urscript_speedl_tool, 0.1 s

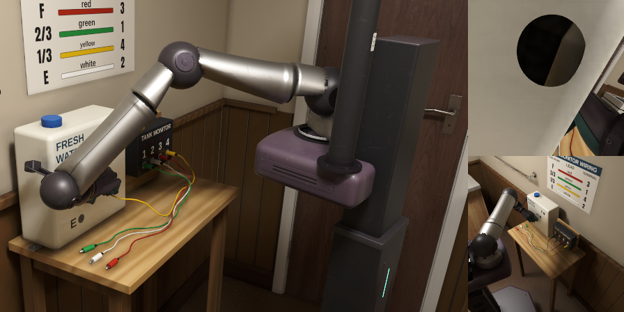R -294 520 1056, -10 81 58, 42 -50 76, 0, tips 14 38 104, 18 58 107, 6 46 62, -10 43 56, -22 42 51. Base. Camera 1420, 3 35 94, 100 -8 0

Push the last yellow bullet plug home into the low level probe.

speedl(in_tool([-0.027, 0.005, -0.007, 0.00, 0.00, 0.00]), a=5)
rq_move(255)
set_thumb([-0.032, -0.098, 0.078])
set_index([-0.025, 0.101, 0.086])
set_middle([0.000, 0.000, 0.000])
set_ring([0.000, 0.000, 0.000])
set_little([0.000, 0.000, 0.000])
set_base([0.000, 0.000, 0.00])
